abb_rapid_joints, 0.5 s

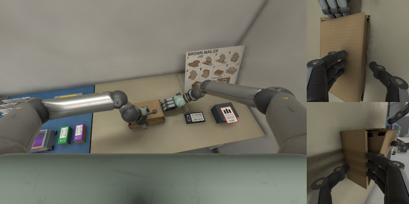R joints 58 34 -101 64 -34 39 23, 500 -80 66, -16 79 -59, -12 58 81, 35, tips 0 -27 145, 23 26 147, 0 26 147, -23 26 146. L joints 50 35 -86 115 -60 -49 157, 410 47 112, 29 -22 -93, -95 -18 -26, 50, tips 0 34 145, 23 -32 146, 0 -33 147, -23 -38 147. Torso joints 903. Base. Head 0 60. Camera 120 0 812, 50 0 -87, 0 -100 0
T_ROB_R: MoveAbsJ [58.1,33.5,-101.0,64.3,-33.7,39.0,23.0], vmax, fine, tool0;
T_ROB_R: g_MoveTo 35.3;
T_ROB_R: Set_thumb [0.0,-27.1,144.9];
T_ROB_R: Set_index [23.0,25.9,146.8];
T_ROB_R: Set_middle [0.0,25.9,146.8];
T_ROB_R: Set_ring [-23.0,25.7,146.4];
T_ROB_L: MoveAbsJ [49.6,35.2,-86.1,114.9,-59.6,-49.4,157.5], vmax, fine, tool0;
T_ROB_L: g_MoveTo 49.5;
T_ROB_L: Set_thumb [0.0,34.4,145.1];
T_ROB_L: Set_index [23.0,-32.2,146.5];
T_ROB_L: Set_middle [0.0,-32.8,146.7];
T_ROB_L: Set_ring [-23.0,-38.4,147.0];
Set_torso [902.6];
Set_base [0.0,0.0,0.0];
Set_head [0.1,59.9];

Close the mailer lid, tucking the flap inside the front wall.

T_ROB_R: MoveAbsJ [57.9,33.2,-101.3,63.9,-33.8,38.1,23.1], vmax, fine, tool0;
T_ROB_R: g_MoveTo 20.0;
T_ROB_R: Set_thumb [0.0,-27.8,145.0];
T_ROB_R: Set_index [23.0,18.6,145.3];
T_ROB_R: Set_middle [0.0,19.5,145.5];
T_ROB_R: Set_ring [-23.0,18.7,146.4];
T_ROB_L: MoveAbsJ [50.1,34.9,-84.8,113.7,-62.4,-45.4,159.3], vmax, fine, tool0;
T_ROB_L: g_MoveTo 49.8;
T_ROB_L: Set_thumb [0.0,33.6,145.0];
T_ROB_L: Set_index [23.0,-33.2,146.5];
T_ROB_L: Set_middle [0.0,-33.8,146.8];
T_ROB_L: Set_ring [-23.0,-26.7,146.2];
Set_base [0.2,-0.1,0.0];
